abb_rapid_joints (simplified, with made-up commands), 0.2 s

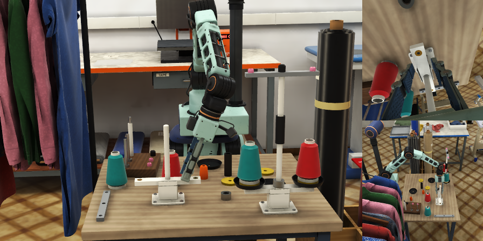R joints 7 39 11 90 -35 57 -68, 578 -94 93, 1 -38 -93, 100 2 0, 44. Torso joints 230. Base. Camera 2078 -131 656, -97 2 -26, 2 100 -2
MoveAbsJ [6.5,39.0,10.9,90.2,-35.3,57.0,-68.1], v10, fine, tool0;
g_MoveTo 44.5;
Set_torso [229.6];
Set_base [0.0,0.0,0.0];

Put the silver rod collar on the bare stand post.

MoveAbsJ [6.3,36.1,12.4,91.5,-35.5,57.6,-71.4], v150, fine, tool0;
Set_base [-0.1,0.0,0.0];
